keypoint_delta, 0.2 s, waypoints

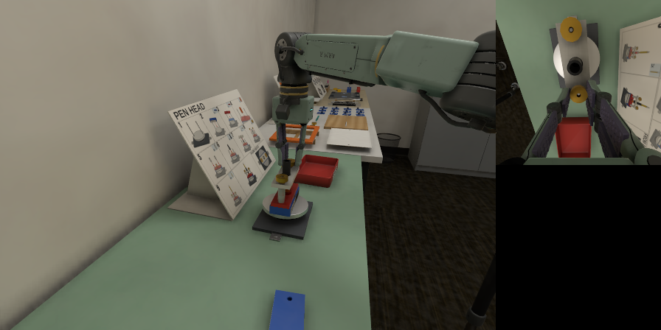R 102 241 631, 0 100 0, -90 0 44, 25. Camera 1186, -1 38 92, 100 2 0

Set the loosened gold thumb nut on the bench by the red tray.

R500497500479501524521501477
